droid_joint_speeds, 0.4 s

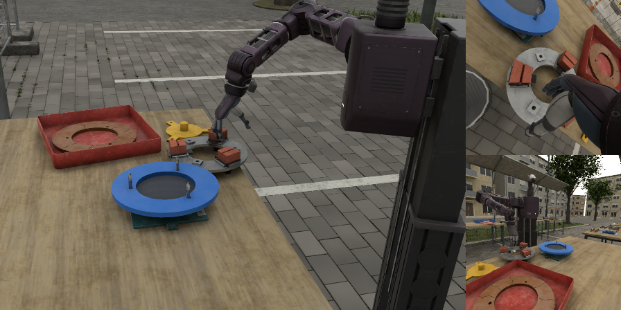R joints 100 62 -124 116 76 -54 34, 407 -227 96, -38 -15 -91, 83 38 -41, 72, tips 12 -3 104, 17 81 105, 4 81 105, -11 82 102, -23 82 89. Torso joints 736. Base. Camera 200 1108 651, 14 -90 -42, -98 -17 4

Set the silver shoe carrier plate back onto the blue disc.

[-0.11, -0.04, -0.02, -0.06, -0.10, 0.08, 0.04, 0.23, 0.000, 0.015, 0.000, 0.000, -0.013, 0.000, 0.000, -0.014, 0.000, 0.000, -0.011, 0.000, 0.000, -0.010, 0.005, 0.000, 0.000, 0.000, 0.000]
